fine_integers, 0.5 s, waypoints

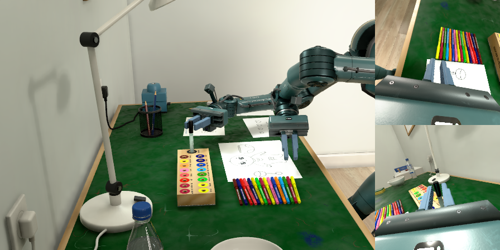R 677 44 119, 54 84 0, 84 -54 -1, 22. L 397 145 56, 3 76 -65, 100 -4 -1, 14. Base. Camera 624 1404 594, 5 -94 -33, -100 -3 -4
67653,4403,11867,-16190,-8764,-16116,2202,39681,14493,5566,-17514,-16702,-8008,1446,0,0,0

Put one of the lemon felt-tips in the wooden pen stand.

67087,3383,12267,-16214,-8717,-16056,2641,39670,14514,5567,-17479,-16723,-7988,1445,-26,35,4
